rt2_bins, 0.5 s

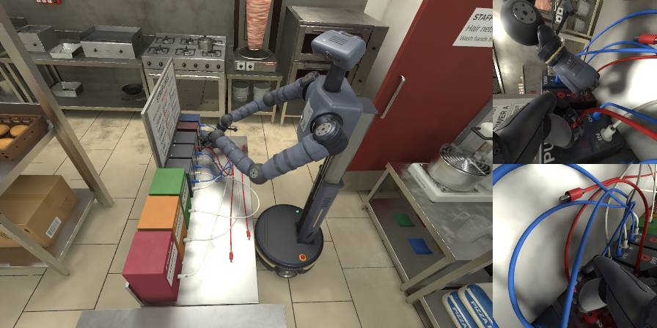R 636 -208 41, 72 -29 -63, -8 86 -50, 2, tips 14 35 124, 16 58 126, 7 45 63, -10 43 56, -22 42 51. L 647 -92 122, 63 4 -78, -8 100 0, 2, tips 18 -36 124, 16 -59 125, 7 -45 63, -10 -43 56, -22 -41 51. Base. Camera 366 924 1002, 1 -72 -70, -100 -7 6

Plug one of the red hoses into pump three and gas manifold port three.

0 128 128 128 128 128 128 255 128 128 128 128 128 128 128 128 128 128 128 128 128 128 128 135 132 129 129 128 118 255 129 128 128 128 128 127 128 128 128 128 128 128 128 128 128 128 128 128
